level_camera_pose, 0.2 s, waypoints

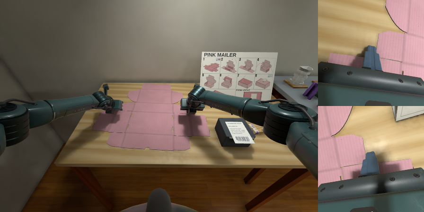R 165 519 574, 2 87 49, 100 0 -5, 0. L -237 519 599, 6 76 64, 100 -1 -8, 0. Base. Head 0 40. Camera 534, 0 64 76, 100 0 0
R541630393502587549600500495000 L441630400506576564600499492000 B500500500 E500500

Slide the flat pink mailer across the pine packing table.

R541631392502587549600500495000 L441631398506577564600499492000
